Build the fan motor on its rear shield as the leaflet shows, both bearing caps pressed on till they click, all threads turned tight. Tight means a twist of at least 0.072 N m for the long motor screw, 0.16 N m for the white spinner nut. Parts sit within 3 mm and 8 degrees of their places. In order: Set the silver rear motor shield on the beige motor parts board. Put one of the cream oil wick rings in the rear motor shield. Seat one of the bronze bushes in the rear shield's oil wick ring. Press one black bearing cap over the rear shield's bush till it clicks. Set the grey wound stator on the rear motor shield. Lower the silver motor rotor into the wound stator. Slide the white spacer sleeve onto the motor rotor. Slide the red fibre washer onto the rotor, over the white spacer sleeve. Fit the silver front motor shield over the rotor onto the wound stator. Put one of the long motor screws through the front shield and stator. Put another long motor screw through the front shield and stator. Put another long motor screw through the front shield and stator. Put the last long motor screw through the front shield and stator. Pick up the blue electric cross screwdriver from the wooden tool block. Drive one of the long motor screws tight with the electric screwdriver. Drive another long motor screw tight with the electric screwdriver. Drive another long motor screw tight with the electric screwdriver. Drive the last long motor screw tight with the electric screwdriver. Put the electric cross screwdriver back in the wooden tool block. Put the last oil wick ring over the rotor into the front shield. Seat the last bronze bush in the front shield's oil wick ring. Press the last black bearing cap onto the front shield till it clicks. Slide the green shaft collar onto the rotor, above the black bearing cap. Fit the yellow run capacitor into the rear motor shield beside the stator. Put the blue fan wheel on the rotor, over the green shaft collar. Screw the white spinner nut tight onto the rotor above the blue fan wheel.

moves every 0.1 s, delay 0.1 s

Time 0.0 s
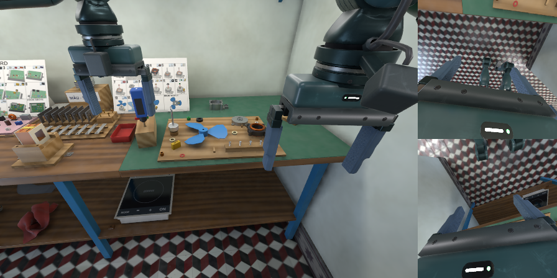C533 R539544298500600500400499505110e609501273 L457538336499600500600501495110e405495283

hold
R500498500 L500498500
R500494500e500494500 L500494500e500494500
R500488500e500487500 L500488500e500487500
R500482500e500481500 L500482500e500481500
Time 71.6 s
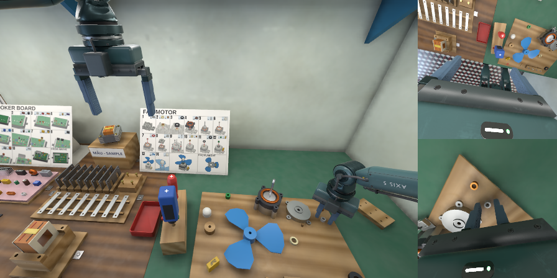C533 R602642339500600500574500433028e619547278 L457538336499600500600501495110e405495283

hold
R500500500500500500480
hold
hold
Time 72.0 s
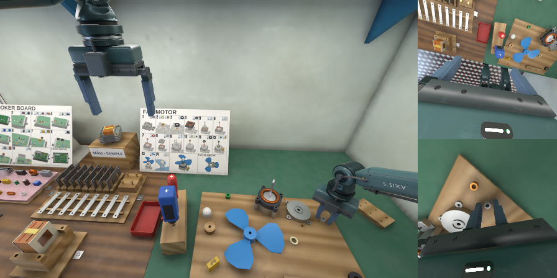C533 R602642339500600500574500433020e619548278 L457538336499600500600501495110e405495283

hold
hold
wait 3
R500491500
R499480500
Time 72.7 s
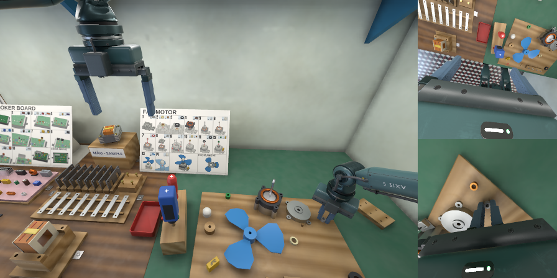C533 R602642339500600500574500433014e619548278 L457538336499600500600501495110e405495283

R497471501
R493467501e504482497
R483467504
R473469507
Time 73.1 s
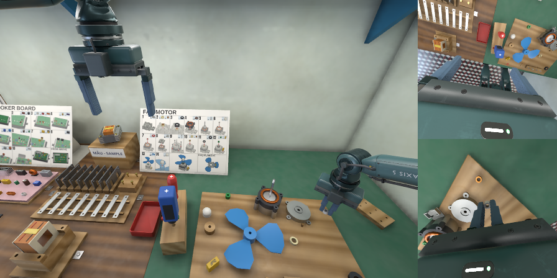C533 R598628340500600500574500433014e621540276 L457539336499600500600501495110e405495283

R464470510
R458471512
R456472512
R456472512
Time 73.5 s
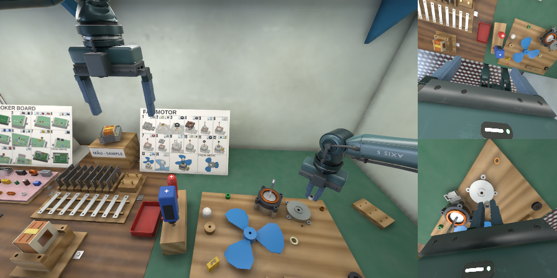C533 R583616344500600500574500433014e617536281 L457539336499600500600501495110e405495283

R456471512
R456472512
R456473512e472484519
R460476512e473488517
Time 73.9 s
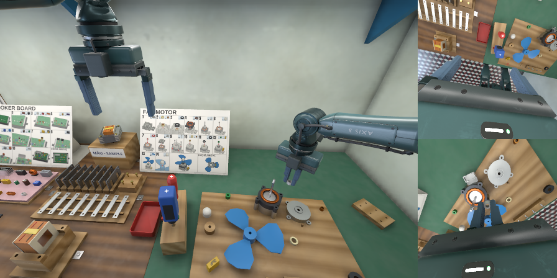C533 R564604349500600500574500433014e608532289 L457539336499600500600501495110e405495283

R474492508e482497511
R488509503
R497513501
R500509500
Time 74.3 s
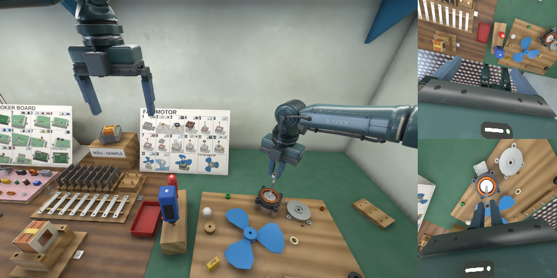C533 R555602352500600500574500433014e599529294 L457538336499600500600501495110e405495283

R500504500
R500502500
hold
hold
hold
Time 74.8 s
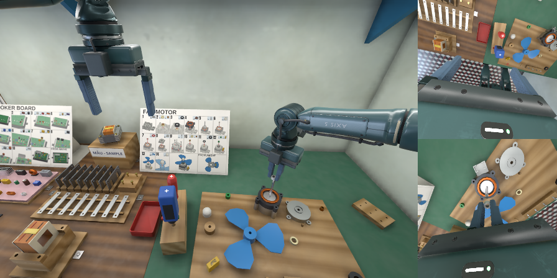C533 R555604352500600500574500433014e599530294 L457538336499600500600501495110e405495283

R501500501
R502502502
R503503502
R503504503
R504503503
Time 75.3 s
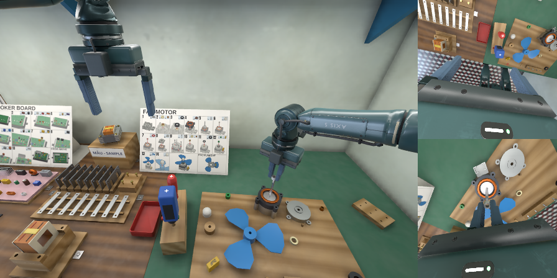C533 R556605353500600500574500433014e599531295 L457538336499600500600501495110e405495283

R503503503
R502504502
R500505500
R499505500
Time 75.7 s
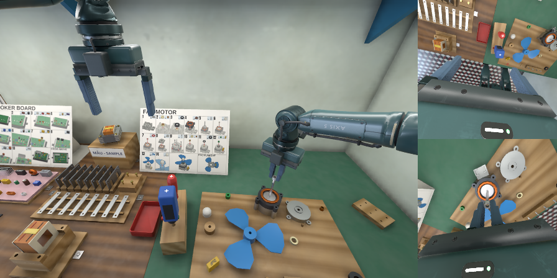C533 R557607354500600500574500433014e599532295 L457538336499600500600501495110e405495283

R500505500
R500505500
R501505500
R500504501
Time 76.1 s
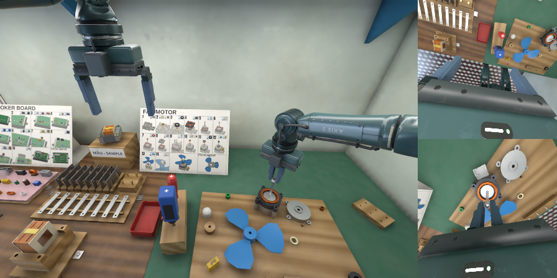C533 R557609354500600500574500433014e599533295 L457538336499600500600501495110e405495283

R500504501
R500504500
R500504500
R500500500
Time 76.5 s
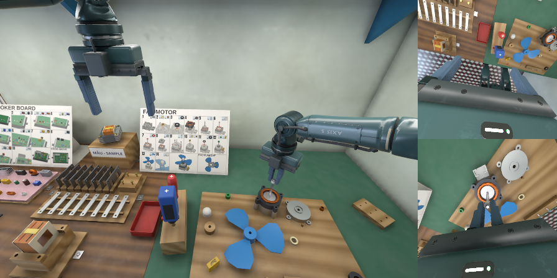C533 R557610354500600500574500433014e598534296 L457538336499600500600501495110e405495283

hold
hold
hold
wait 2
R500501499498500498500
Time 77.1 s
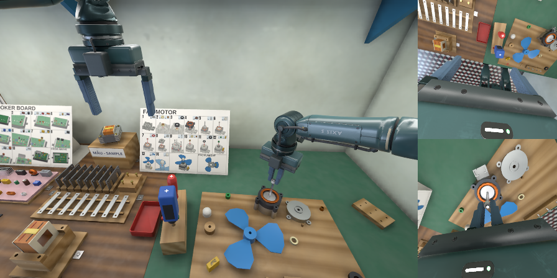C533 R557610354500600500574500433014e598534295 L457538336499600500600501495110e405495283

R501502499497500496500
R500502500501500497500
R500501501506500499500
R500500501506500504500
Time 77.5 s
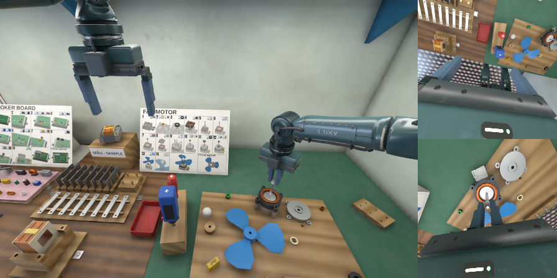C533 R557611354504600500574497433014e597534296 L457538336499600500600501495110e405495283

R500500500502500508500
R499500499496500506500
R499500499493500502500
R499500500496500498500
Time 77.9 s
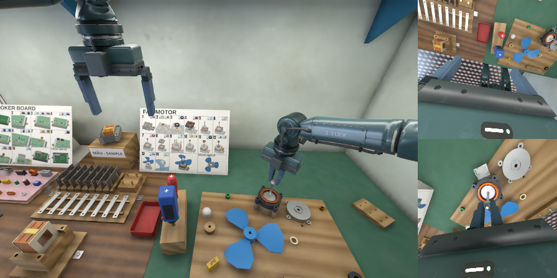C533 R556611354496600500574503433014e600534294 L457538336499600500600501495110e405495283

R501500500501500496500
R501499500503500497500
R500500500
hold
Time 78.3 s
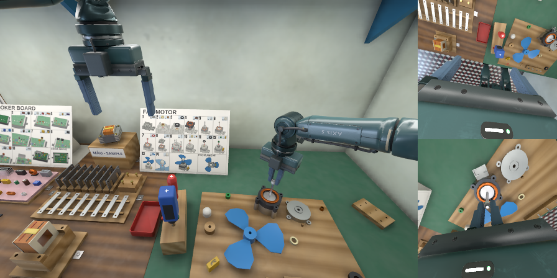C533 R557611354500600500574500433014e599534295 L457538336499600500600501495110e405495283

hold
hold
R500506500
R500514500
R500521500
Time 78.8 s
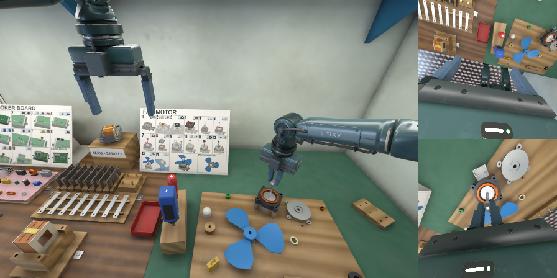C533 R557613354500600500574500433014e598535295 L457538336499600500600501495110e405495283

R500524501
R501525501
R501525501
R500520500
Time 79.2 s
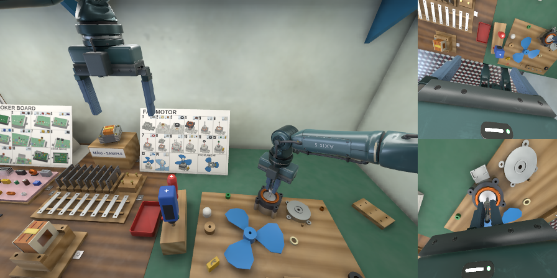C533 R557624354500600500574500433014e597541297 L457538336499600500600501495110e405495283

R500515500
R500508500
R500504500
R500502500
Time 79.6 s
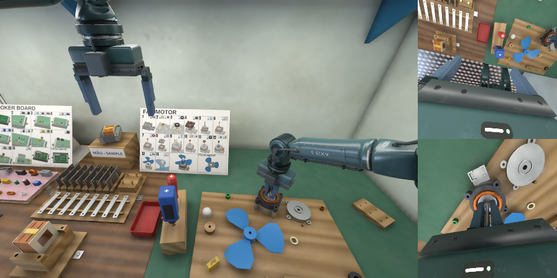C533 R557628354500600500574500433014e596543297 L457538336499600500600501495110e405495283

hold
hold
R500500500
hold
hold
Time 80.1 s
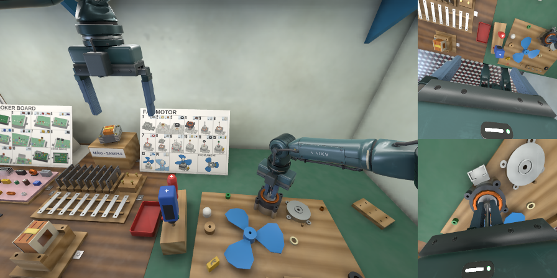C533 R557628354500600500574500433014e596543297 L457538336499600500600501495110e405495283

hold
R500500501500500500510
hold
hold
